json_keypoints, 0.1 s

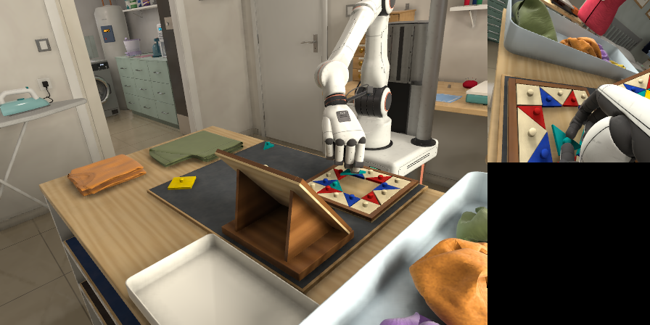R 470 206 46, -1 0 -100, 59 81 0, 1, tips 24 49 155, 26 80 157, 9 63 94, -14 60 84, -31 58 76. Base. Camera 1251 775 510, -53 -75 -40, -79 61 -10
{"arm": {"points": [471.2, 205.6, 166.1, 464.4, 197.4, 46.2, 476.5, 214.0, 46.1], "thumb": [24.0, 49.3, 154.7], "index": [25.8, 79.8, 156.6], "middle": [9.1, 62.5, 94.2], "ring": [-13.9, 59.5, 83.6], "little": [-30.6, 57.7, 76.2]}, "base": [0.0, 0.0, 0.000]}

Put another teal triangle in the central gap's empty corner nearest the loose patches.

{"arm": {"points": [471.0, 205.0, 161.5, 464.1, 197.0, 41.6, 476.4, 213.1, 41.5], "thumb": [24.3, 52.1, 153.3], "index": [26.4, 77.6, 155.2], "middle": [9.1, 62.0, 94.6], "ring": [-14.0, 59.8, 83.2], "little": [-30.1, 57.5, 76.5]}, "base": [0.0, -0.1, 0.000]}
